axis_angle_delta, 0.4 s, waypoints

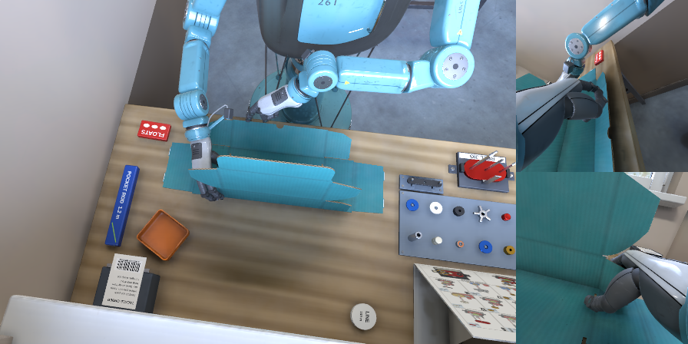R 479 -335 23, 47 41 -78, 87 -38 32, 45, tips 21 19 124, 21 79 125, 4 79 125. L 316 -186 59, 0 0 -100, -15 99 0, 0, tips 33 -78 95, 29 -109 122, 5 -40 64. Base. Camera 784 -275 969, -33 4 -94, 11 99 0

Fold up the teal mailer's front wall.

right position: 0.0 -0.2 -1.6; rotation: -0.76 0.47 0.45 1.4; gripper: 6.1; thumb: -3.1 -1.7 -0.4; index: 0.0 -0.1 0.0; middle: 0.0 0.0 0.0
left position: -1.1 -0.9 -2.5; rotation: 0.33 0.90 -0.29 0.4; thumb: 0.1 -0.1 0.0; index: 0.0 -0.1 0.0; middle: 0.0 0.0 0.0
base: 0.0 0.0 0.0
